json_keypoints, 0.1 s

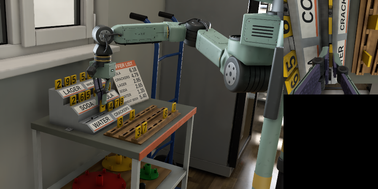R 740 73 93, 0 0 -100, -99 -17 1, 5. Base. Camera -98 968 485, 57 -77 -28, -80 -60 5
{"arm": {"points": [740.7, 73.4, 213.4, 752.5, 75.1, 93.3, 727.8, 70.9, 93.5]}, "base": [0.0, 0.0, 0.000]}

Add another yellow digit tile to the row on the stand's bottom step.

{"arm": {"points": [740.4, 74.2, 209.4, 750.2, 76.1, 89.4, 730.5, 72.7, 89.4]}}
